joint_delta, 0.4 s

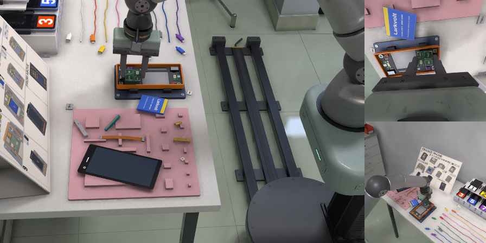R joints 25 35 21 94 -14 50 -89, 599 -101 45, 7 0 -100, 100 -2 7, 39. Torso joints 414. Camera 645 897 918, -13 -68 -72, -99 10 8

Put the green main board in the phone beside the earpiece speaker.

R506504501498499501488498
